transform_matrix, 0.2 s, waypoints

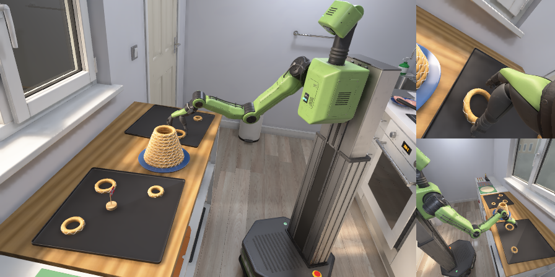R 609 -373 37, 2 1 -100, 78 -63 1, 96, tips 15 -10 123, 21 103 125, 4 105 125, -13 105 121. Base. Camera 821 956 758, -24 -84 -49, -97 24 7
matrix: 0.627 0.779 0.019 0.609 0.779 -0.627 0.008 -0.373 0.018 0.010 -1.000 0.037; gripper: 0.096; thumb: 0.015 -0.010 0.123; index: 0.021 0.103 0.125; middle: 0.004 0.105 0.125; ring: -0.013 0.105 0.121
base: 0.000 0.000 0.000

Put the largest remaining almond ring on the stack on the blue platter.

matrix: 0.632 0.775 0.019 0.610 0.775 -0.632 0.008 -0.372 0.019 0.010 -1.000 0.026; thumb: 0.015 -0.011 0.123; index: 0.021 0.104 0.124; middle: 0.004 0.105 0.124
base: 0.000 0.000 -0.001
